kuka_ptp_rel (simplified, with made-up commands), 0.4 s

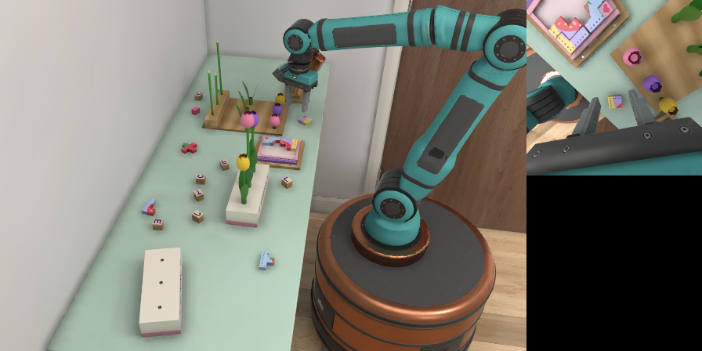R joints -2 -22 127 1 75 101, 420 15 85, 0 1 -100, 99 -17 0, 49. Base. Camera -112 1329 949, 34 -70 -63, -90 -45 0

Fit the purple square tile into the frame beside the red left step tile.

PTP_REL {A1 3.13, A2 0.17, A3 2.13, A4 0.02, A5 -2.25, A6 0.25}
